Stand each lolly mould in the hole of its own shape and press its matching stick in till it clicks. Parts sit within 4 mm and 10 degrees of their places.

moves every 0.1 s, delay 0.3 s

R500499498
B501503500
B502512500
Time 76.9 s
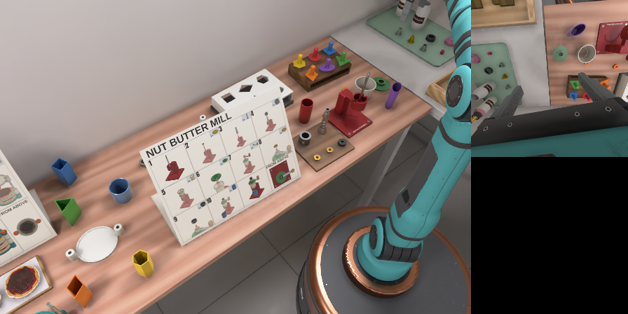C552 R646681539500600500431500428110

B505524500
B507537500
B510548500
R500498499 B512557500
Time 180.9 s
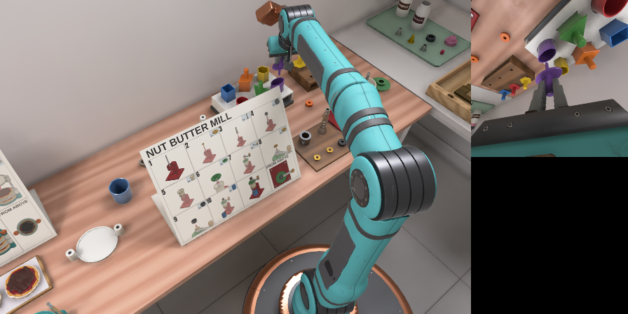C552 R537703505491590543402500481014

hold
hold
hold
R501511499
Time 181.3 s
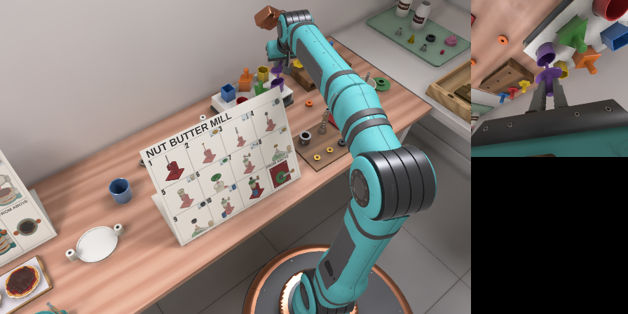C552 R537707505491590543402500480014

R501522499
R501530499
R500527498
R500521498500499500500
R500515498
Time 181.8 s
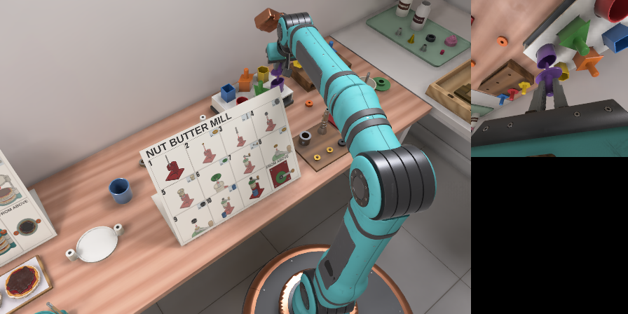C552 R537710505491590543402500480014

R500511500
R500509500
hold
hold
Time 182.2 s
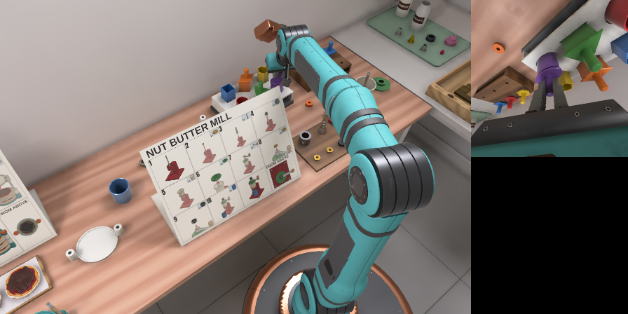C552 R537719505491590543402500480014

hold
R500502499
R500499498499500499518
hold
hold
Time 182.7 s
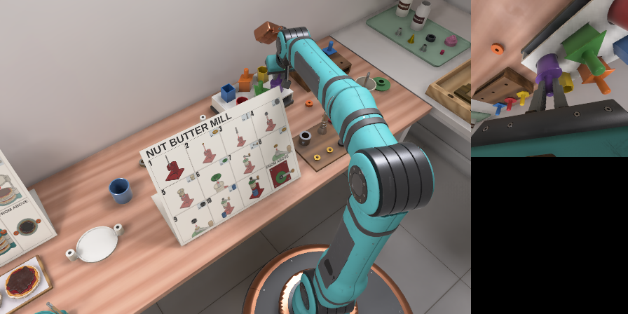C552 R537720505491590543402500480014

hold
R501496498
R501490499
R501481499
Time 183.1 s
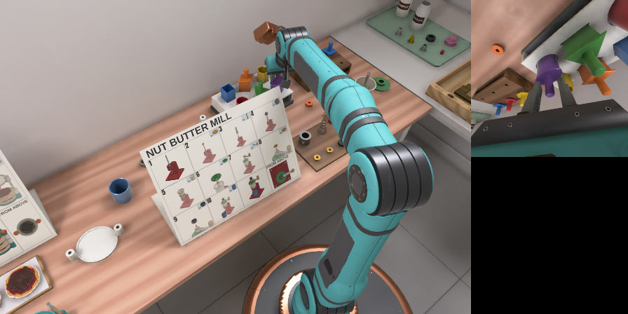C552 R537720505492590542402500480032

R500471499
R501464500
R510461508
R523462519501499501503
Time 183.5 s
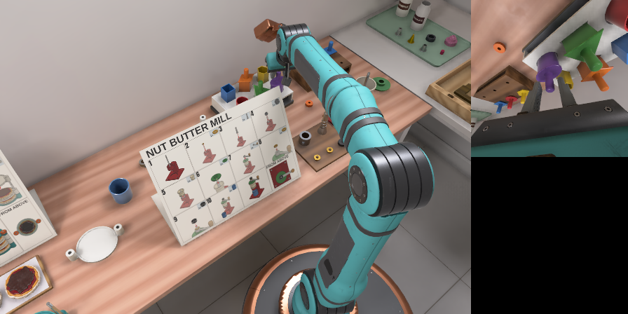C552 R537717505492590542402500480032

R536472531501497501500
R546484538501496500500
R550497542500494500500
R552505544501494500500
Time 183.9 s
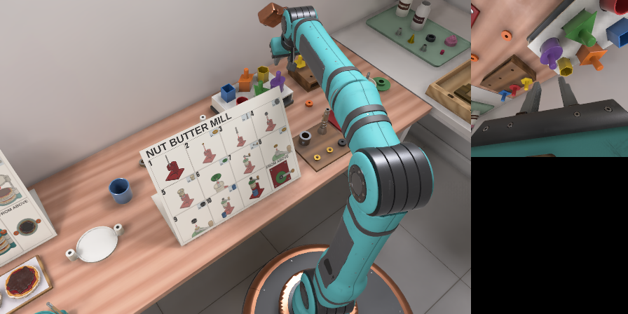C552 R541704509491590542402500479035

R552510544501493500500
R551512543501494500500
R550516542501493500500
R550518542501494500500
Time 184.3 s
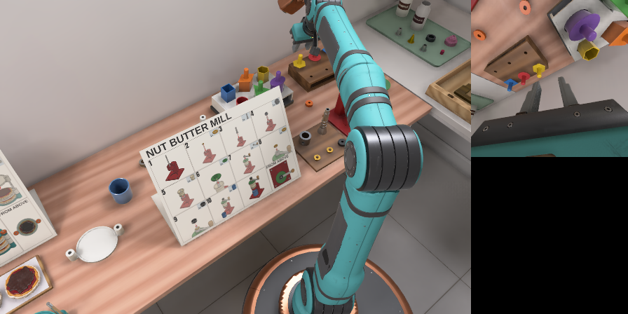C552 R558703524487590542404499473035

R550519542501493500500
R549520541501494499500
R546519538501495499500
R541517535501497500500
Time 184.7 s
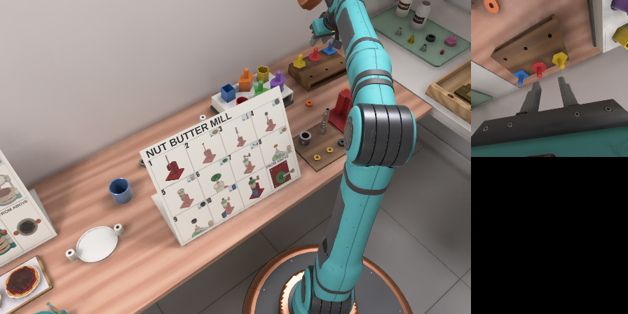C552 R575709539484590541406499465035

R532513527
R523510520
R511509513
R504509508
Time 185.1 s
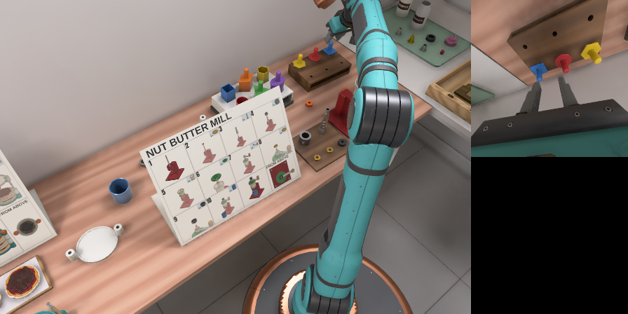C552 R590716552481589541409500460035

R499510505
R498508503
hold
hold
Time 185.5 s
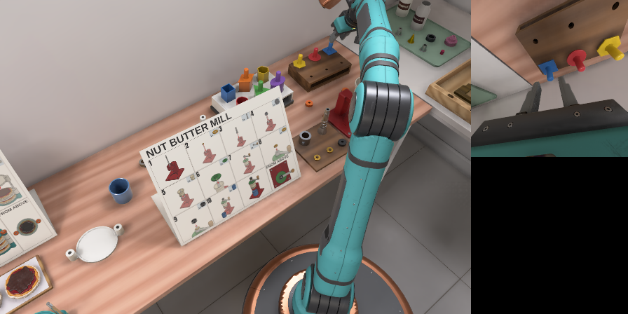C552 R594720557481589541409499460035

hold
hold
R498507503500499499500
R496515507
R495522511
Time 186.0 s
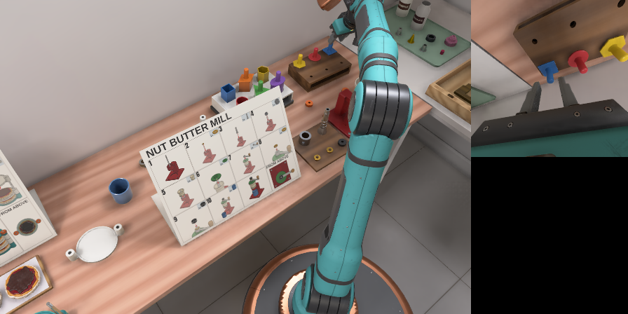C552 R594722558481589541409500460035

R495523511
R496519508
R496514505
R498507502
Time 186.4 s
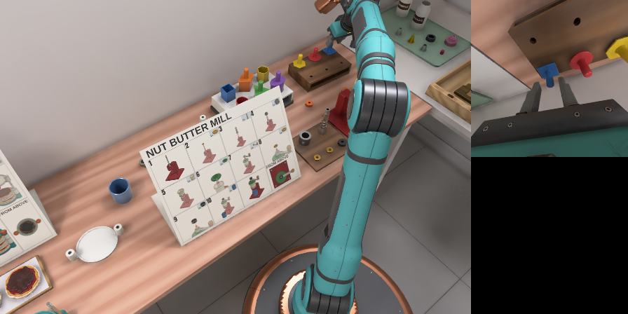C552 R592727561482589541409500459035

R499503501
hold
hold
R500498499500500500475
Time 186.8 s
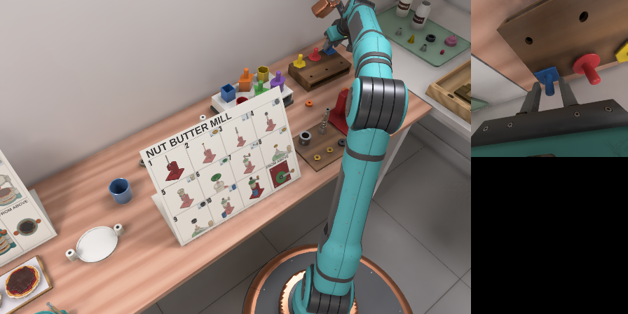C552 R591732563482589541409500459035

hold
hold
hold
hold
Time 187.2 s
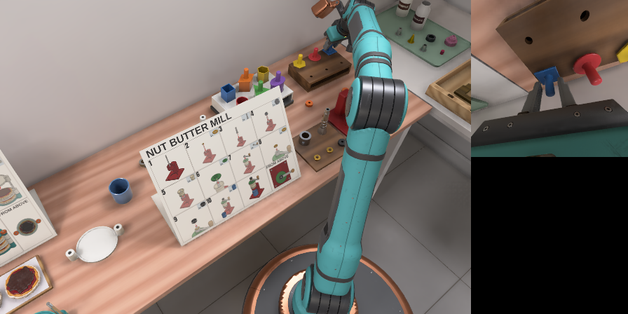C552 R591732563482589541409500459020

R500499499501500500495
hold
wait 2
R500490499
R500480499
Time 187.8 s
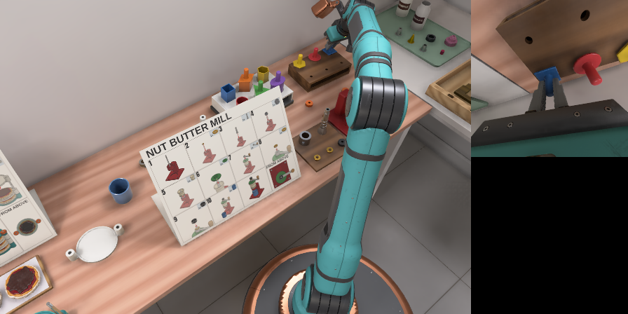C552 R591732563482589541409501459015

R500467498
R499459497
R493453491
R485451484
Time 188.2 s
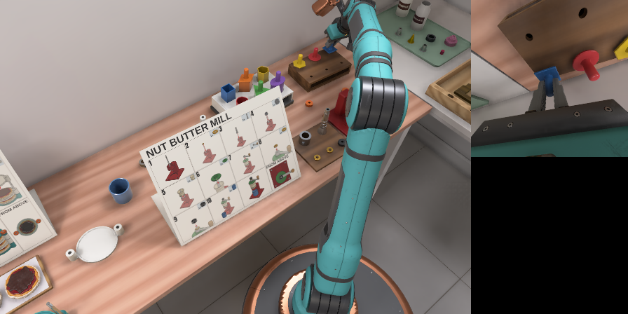C552 R591729563482589541409501459015

R473454472
R464462463500499500500
R457471457
R454477454500498500500
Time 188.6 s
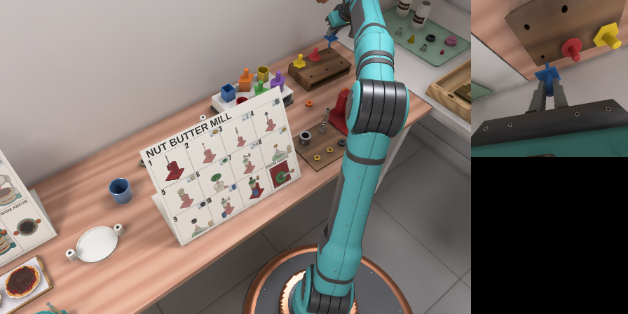C552 R588714560482589541409501459015

R452482454500498500500
R451484454500498500500
R449486454499498500500
R449488454499498500500
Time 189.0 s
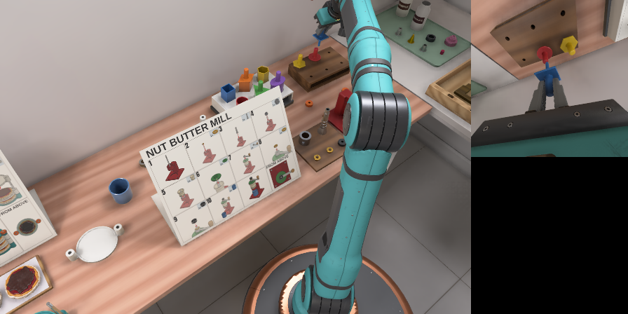C552 R574705546482589541409501458015

R448489455500498500500
R448490456500498500500
R447491457500498501500
R446493458500498501500
